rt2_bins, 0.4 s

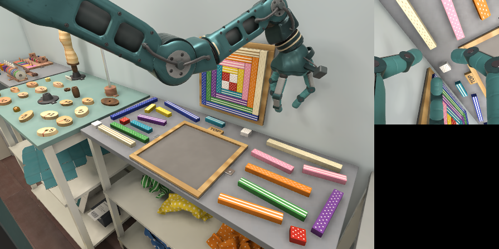R 677 23 181, 4 3 -100, -83 55 -2, 44, tips 0 -30 152, 26 15 152, -26 15 152. Base. Camera 216 -421 472, 31 80 -52, 93 -38 -3

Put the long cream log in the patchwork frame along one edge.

0 166 127 126 128 126 130 178 128 128 128 128 128 128 128 128 128 128 128 128
